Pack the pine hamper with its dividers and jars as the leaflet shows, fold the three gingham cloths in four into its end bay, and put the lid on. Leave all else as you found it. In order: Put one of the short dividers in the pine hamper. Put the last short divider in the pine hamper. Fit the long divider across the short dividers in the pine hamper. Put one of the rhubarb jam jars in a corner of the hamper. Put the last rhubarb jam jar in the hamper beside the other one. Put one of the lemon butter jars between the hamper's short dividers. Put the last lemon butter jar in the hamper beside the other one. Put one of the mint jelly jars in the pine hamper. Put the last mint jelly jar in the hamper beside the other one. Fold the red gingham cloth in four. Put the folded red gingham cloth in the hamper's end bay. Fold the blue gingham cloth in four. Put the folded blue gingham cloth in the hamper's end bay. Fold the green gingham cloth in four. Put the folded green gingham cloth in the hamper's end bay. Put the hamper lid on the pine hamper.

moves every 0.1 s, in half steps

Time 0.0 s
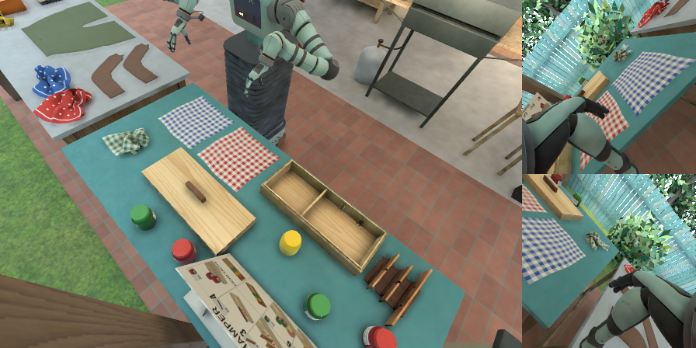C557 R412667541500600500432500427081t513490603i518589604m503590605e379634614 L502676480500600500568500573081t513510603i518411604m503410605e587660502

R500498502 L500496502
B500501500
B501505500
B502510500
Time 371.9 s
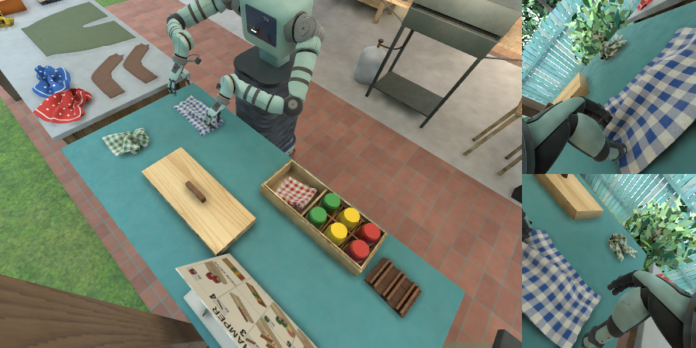C557 R416692495511599511433516427075t513495604i518583605m503583605e402658577 L457713460499600499568502573035t513485605i518437605m503437605e544675453

L503502504
hold
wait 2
L502498500
L502500500
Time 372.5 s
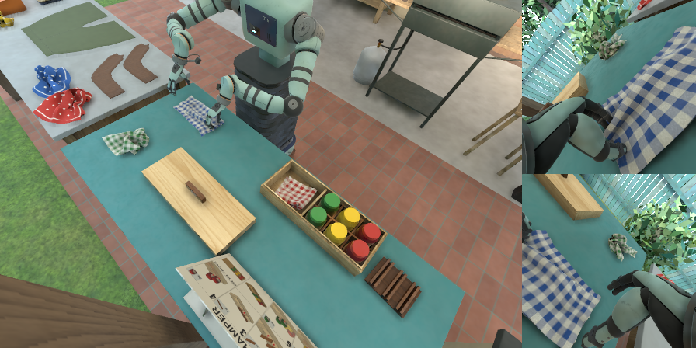C557 R416692495511599511433516427075t513495604i518583605m503583605e402658577 L457714461499600499568502573035t513485605i518437605m503437605e544674453

L500502502
hold
L502502502t500499500
Lt501502500i500498500m500498500
L500500498m500497500
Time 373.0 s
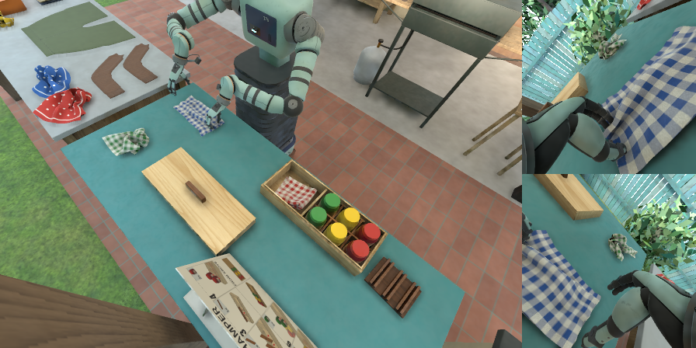C557 R416692495511599511433516427075t513495604i518583605m503583605e402658577 L457714461499600499568501573036t512485604i518436605m503436605e544674453

L497500496t501504500i500497500m500497500
Lt501505500i500496500m500495500
L498500498i500497500
L497500496t501507500i500496500m500493500
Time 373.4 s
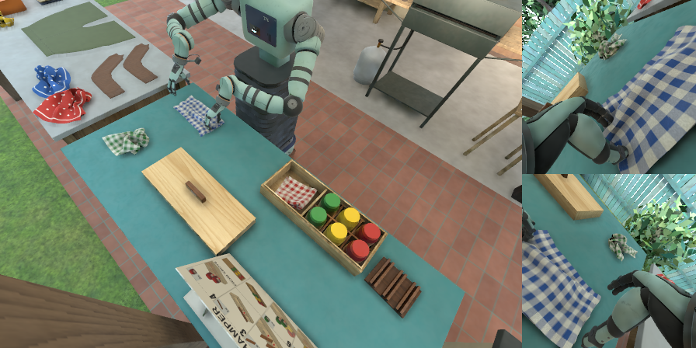C557 R416692495511599511433516427075t513495604i518583605m503583605e402658577 L456714460499600499568501573045t513489604i518433605m503432605e543674453

L497502496i500498500
L498500498t501508500i500495500m500492500
L498500498i500497500m500495500
L498500498t500509499i500495500m501493499
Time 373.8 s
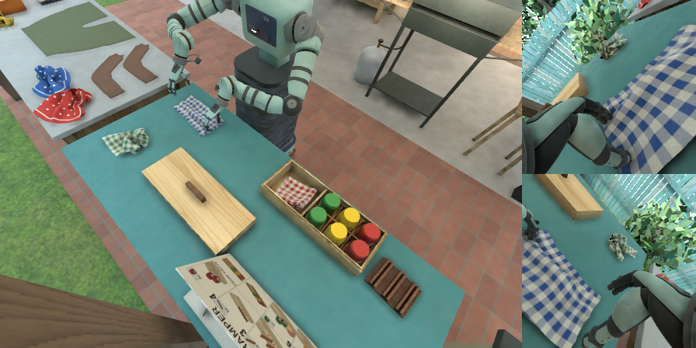C557 R416692495511599511433516427075t513495604i518583605m503583605e402658577 L455714459499600499568501573057t513496604i518428605m503425605e543674453

L498502498
L498502498t500508499i500495500m500493499
L500500498t501507500i500496500m500495500
L499500496t501508500i500494500m500497501
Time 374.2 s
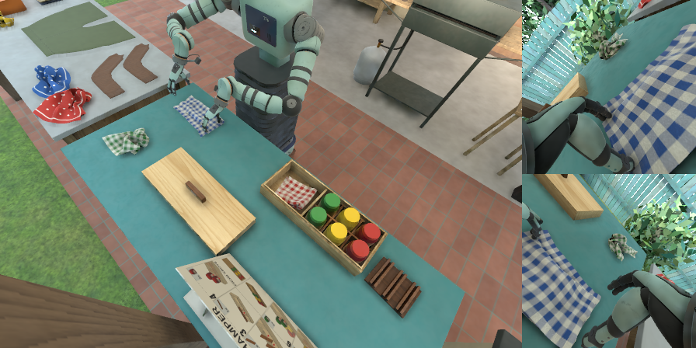C557 R416692495511599511433516427075t513495604i518583605m503583605e402658577 L454714458499600499568501573070t513503604i518423605m504418604e542673453

L497500496i500494500m500501501
L498502498t500506499i500492500m500500501
L500502498
Li500499500
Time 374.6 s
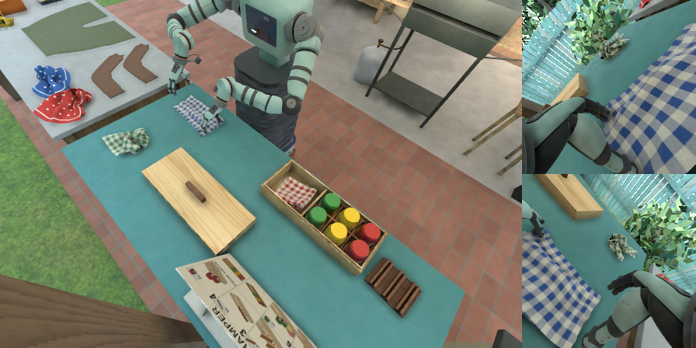C557 R416692495511599511433516427075t513495604i518583605m503583605e402658577 L453714457499600499568502573080t513509603i518415605m504419605e542673453

L500502500t500501500i500502500
Lt500499501m499498500
Lt500498501i500501500
Lt500497501m499497500
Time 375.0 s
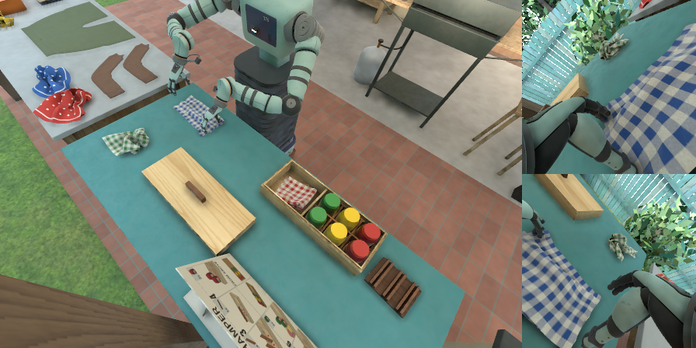C557 R416692495511599511433516427075t513495604i518583605m503583605e402658577 L453714457499600499568502573078t513509604i518417605m503419605e542673453

Lt500496501
L502498500t500495501
Lt500495501m500497501
L502498500t500495501m501499501
L502494502i500502500m501502500
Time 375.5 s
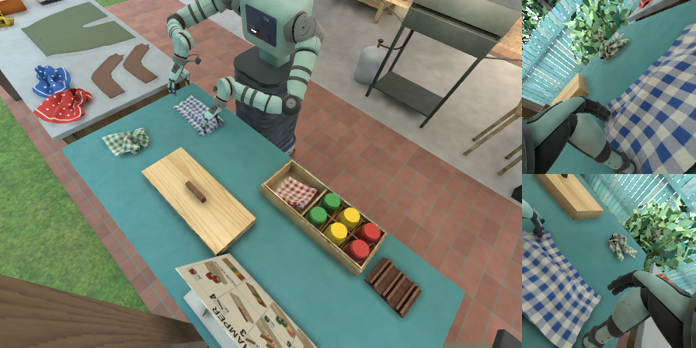C557 R416692495511599511433516427075t513495604i518583605m503583605e402658577 L453714457499600499568501573076t513505605i518417605m503416606e542673453

L502488502t500492502i500505501m500504500
L502484502t500488502i499508501m500505500
L503482504t500489501m500505500
L503484506i500505501
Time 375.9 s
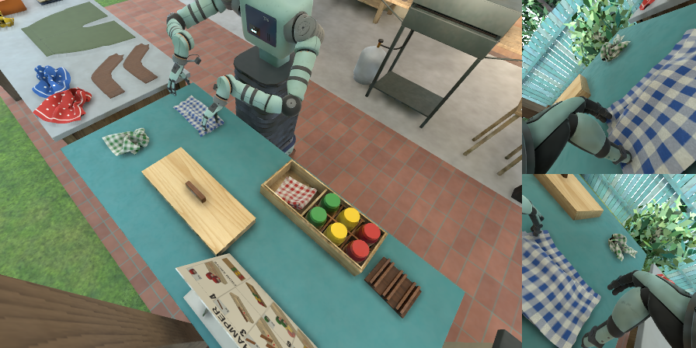C557 R416692495511599511433516427075t513495604i518583605m503583605e402658577 L454711457499600499568502573057t513493607i517425606m503422606e542673452

L503488508t500509498i500497499m500501500
L505492507t500506498i500502499m500505500
L505494509t500499499i500505499
L505498509t500493499i500502499m500505499
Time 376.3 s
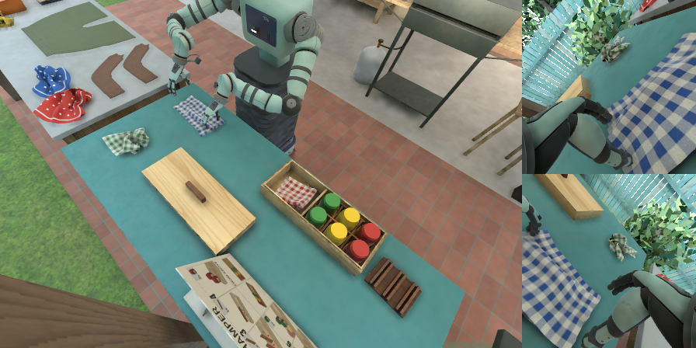C557 R416692495511599511433516427075t513495604i518583605m503583605e402658577 L454710459499600499568502573058t513497605i517427606m503425606e542673452

L505502507t500498500i500503500m500505500
L503508506t500498500m500504500
L503510504t500499500m500501500
L503510504t500493500i500505500m500501500
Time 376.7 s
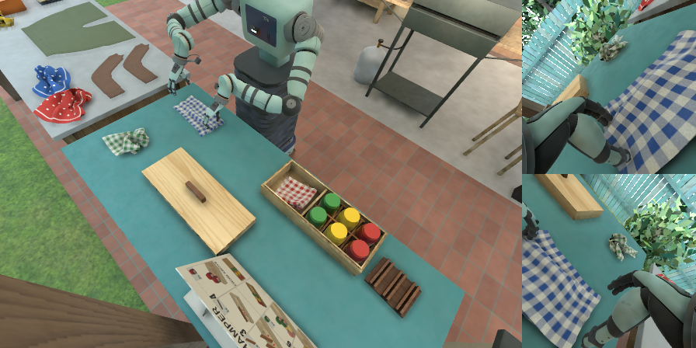C557 R416692495511599511433516427075t513495604i518583605m503583605e402658577 L455712460499600499568502573050t513492605i517430606m503430605e542674453

L503508504t500498500i500501500
L502506502t500498500i500502500m500503500
Lt500494499i500505499m500505499
L502500502
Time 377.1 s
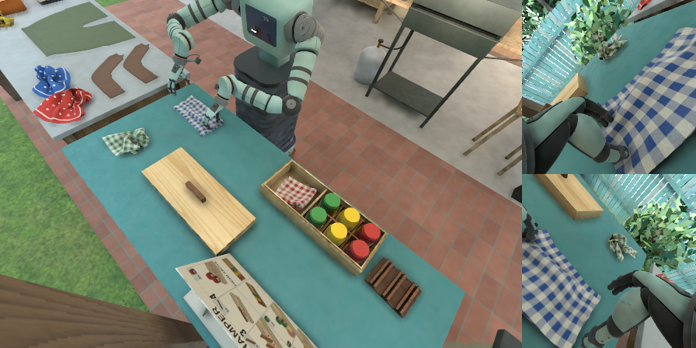C557 R416692495511599511433516427075t513495604i518583605m503583605e402658577 L455714460499600499568501573043t513489605i517433605m504433605e542674454

Lm500504500
Lt500498500i500502500m500503500
hold
Lm500502500
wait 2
L502500500500500500500
Lt501500500
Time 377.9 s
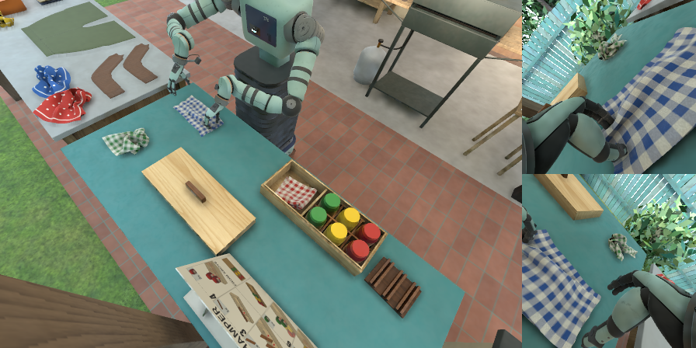C557 R416692495511599511433516427075t513495604i518583605m503583605e402658577 L455714460499600499568501573035t513486604i517438605m504438605e542675454

L500498498t500502500i500498500m500498500
L497498496i500497500m500497500
L497498496t500507500i501491500m500490500
L497498496t500501500i500496500m500496500
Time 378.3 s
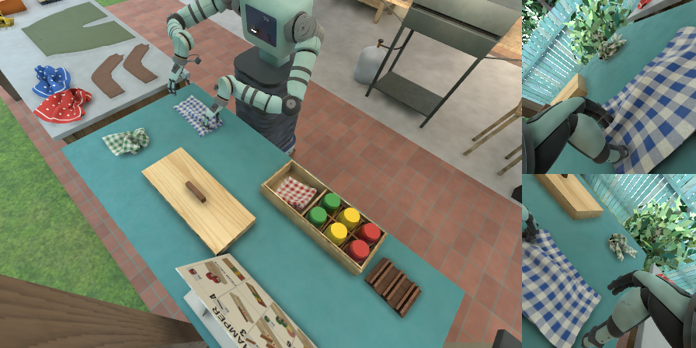C557 R416692495511599511433516427075t513495604i518583605m503583605e402658577 L454714459499600499568501573042t513489604i517434605m504434605e542674453

L497498496t500507500i500493500m500493500
L497498496t500503500i500498500m500498500
L497498496t500509500i500493501m500493501
L497498496t500505500i500498500m500498500
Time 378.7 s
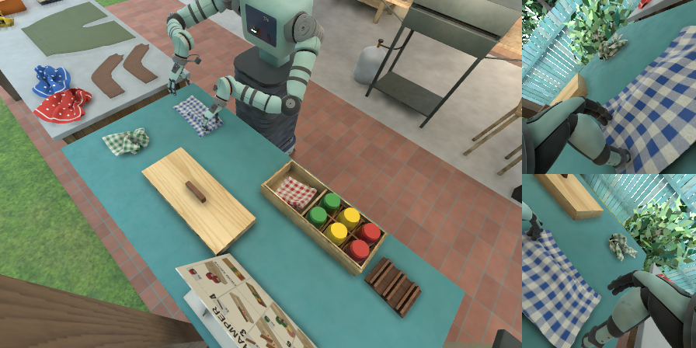C557 R416692495511599511433516427075t513495604i518583605m503583605e402658577 L453714458499600499568501573054t513494604i518428605m504428605e541674453

L497498496t500509499i500494500m500493500
L498498498t500512499i500493500m500489500
Lt500511499i500493500m500488500
L500498500t500506500m500490500
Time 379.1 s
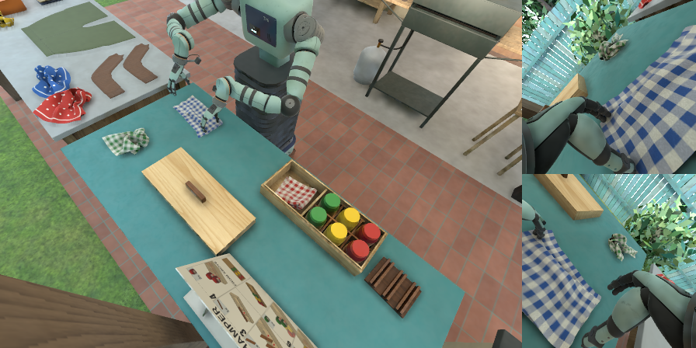C557 R416692495511599511433516427075t513495604i518583605m503583605e402658577 L452714458499600499568501573075t513506604i518420605m503419605e541674453

Lt500500501
Lt500496501m500498500
Lt500491502i500504501m500503501
Lt500487502i500507501m500506500
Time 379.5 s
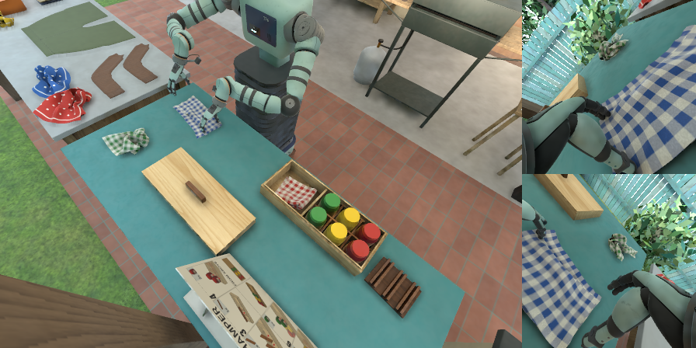C557 R416692495511599511433516427075t513495604i518583605m503583605e402658577 L452714458499600499568501573076t512505605i518419606m503415605e541674453

Lt500486502i500508501m500507500
hold
Lt501491500i500504500m500503500
L502500500m500502500
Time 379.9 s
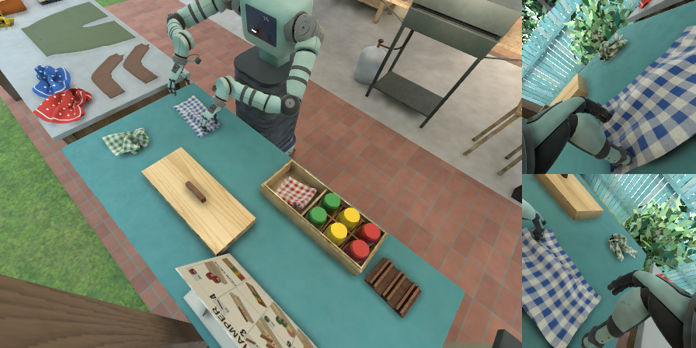C557 R416692495511599511433516427075t513495604i518583605m503583605e402658577 L452714458499600499568501573059t512495606i518427606m504421605e541673453

Lt501494499i500502499m500502500
Lt500498499m500502500
Lt500500499m500502500
Lt500500499i500501500m500504500
Lm500504500
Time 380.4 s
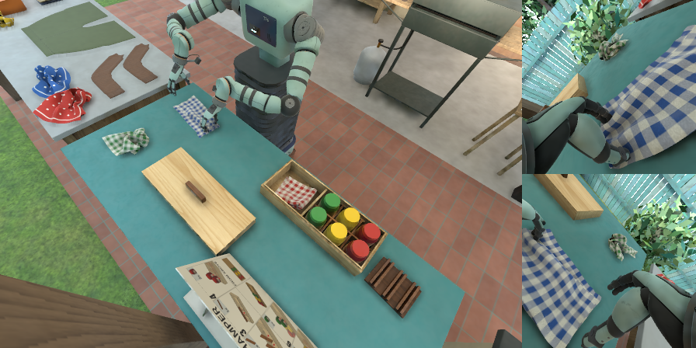C557 R416692495511599511433516427075t513495604i518583605m503583605e402658577 L452714458499600499568501573052t513492605i518430606m504425605e541674453

Lm500504500
Li500502500m500503500
Lm500503500
hold
Lm500502500
hold
R504498501500496500500 L502496502t500502500i500497500m500499500
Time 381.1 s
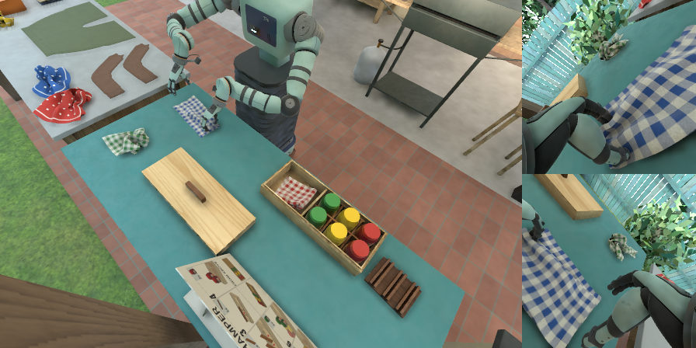C557 R416692495511599511433516427075t513495604i518583605m503583605e402658577 L452714458499600499568501573049t513492604i517432606m504429605e541674453

R506498503498494500500 L502492502t500508500i500491500m500493500
R509500505498490502500 L500486502t500512500i500486500m500489500
R511502507496484503500 L500478502502500498500t500511500m500490500
R515502510496478503500 L500474502502502498500
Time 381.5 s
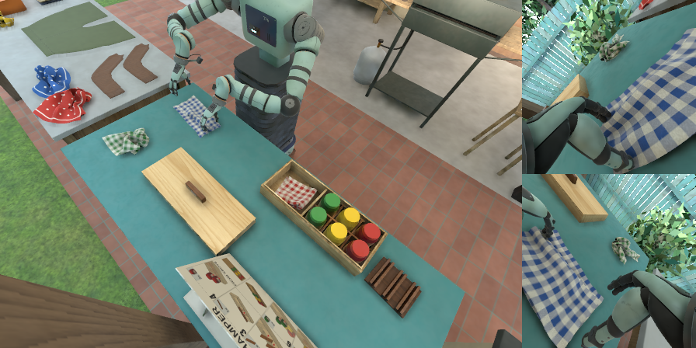C557 R417693496509599511439514422075t513495604i518583605m503583605e403659579 L452712458500600500568500573071t513502605i518419606m504419605e540673453

R517502510497476505500 L498474502500506500500t500502500
R517504508495474505500 L494478503500514500500
R517504506494474503500 L490480503500522500500
R518504502496472501500 L489482506500530500500
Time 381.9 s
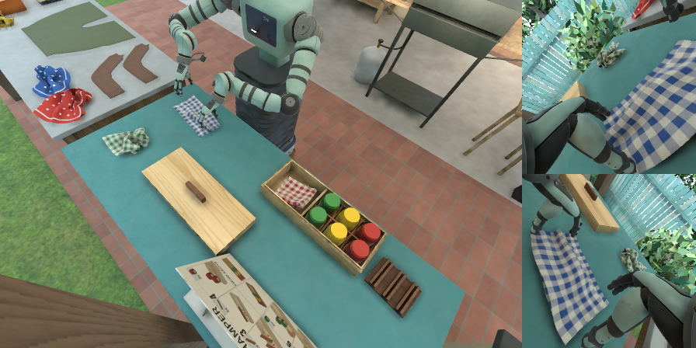C557 R421694497504600508455509411075t513495604i518583605m503583605e403661583 L451707458500600500575500566075t513504605i517418606m504417605e540670451

R518504500496472501500 L487484506500534500500
R518504498496472501500 L487486506500536500500
R518504496498472500500 L487486506502536500500
R520504495498472498500 L487486508502536500500
